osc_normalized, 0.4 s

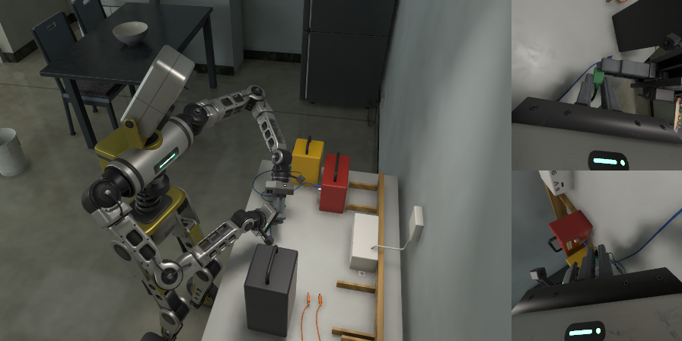R 423 191 131, 28 78 -56, -31 -48 -82, 8. L 400 212 125, 28 -65 -71, -34 -75 57, 16. Base. Camera 890 -724 1274, -39 64 -66, 86 50 -3

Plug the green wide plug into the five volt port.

[0.000, -0.002, -0.001, 0.000, 0.000, 0.000, 0.53, 0.000, 0.000, 0.000, 0.000, 0.000, 0.000, 1.00, 0.000, 0.000, 0.000]
